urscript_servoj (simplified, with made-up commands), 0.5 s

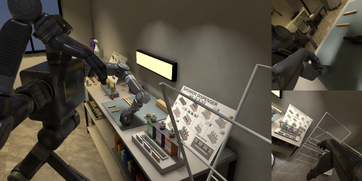R joints 110 67 -40 102 -75 116 -162, 321 -343 548, 0 0 -100, 89 45 0, 96, tips 15 -12 123, 21 106 124, 4 106 125, -13 107 122, -28 104 102. L joints 63 60 -90 106 99 -91 -126, 270 289 27, 0 0 -100, 99 16 0, 17, tips 15 -31 124, 24 -63 126, 6 -62 125, -10 -40 65, -21 -39 58. Torso joints 301. Base. Camera 596 -845 736, -21 90 -37, 98 22 -2
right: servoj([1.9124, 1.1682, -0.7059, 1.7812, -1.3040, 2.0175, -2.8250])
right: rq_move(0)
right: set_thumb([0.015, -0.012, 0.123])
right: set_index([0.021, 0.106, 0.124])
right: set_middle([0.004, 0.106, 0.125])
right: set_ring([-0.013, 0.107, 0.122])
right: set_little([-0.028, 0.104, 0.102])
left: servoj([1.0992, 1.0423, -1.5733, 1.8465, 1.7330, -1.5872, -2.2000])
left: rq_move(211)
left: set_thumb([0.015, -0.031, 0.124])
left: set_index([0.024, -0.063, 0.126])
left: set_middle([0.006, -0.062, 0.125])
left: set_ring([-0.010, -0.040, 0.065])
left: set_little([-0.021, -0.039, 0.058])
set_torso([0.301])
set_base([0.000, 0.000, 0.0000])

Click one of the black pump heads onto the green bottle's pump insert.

left: servoj([1.1217, 1.0604, -1.5559, 1.8775, 1.7552, -1.6169, -2.1818])
left: rq_move(255)
left: set_thumb([0.019, -0.062, 0.111])
left: set_index([0.021, -0.043, 0.119])
left: set_middle([0.005, -0.047, 0.118])
left: set_ring([-0.010, -0.040, 0.059])
left: set_little([-0.021, -0.039, 0.054])
set_base([0.000, 0.000, -0.0003])
